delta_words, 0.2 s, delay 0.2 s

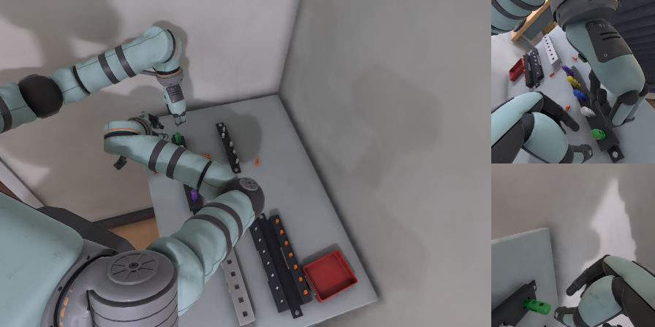R -160 758 562, 57 78 28, -43 -1 90, 10, tips 13 23 104, 13 55 105, 5 37 62. L -130 733 592, -14 97 22, -51 -26 82, 13, tips 13 -22 104, 13 -57 106, 5 -36 63. Base. Camera 865, 7 85 53, 100 -9 0

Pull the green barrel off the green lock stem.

R left 7 down 4 tipnear 2 cw 7 tipleft 4t500500500i499500500m500500500 L right 7 down 10 near 6 tipnear 2 cw 5 tipright 1 open 1t500500500i500500500m500500499 B500500500
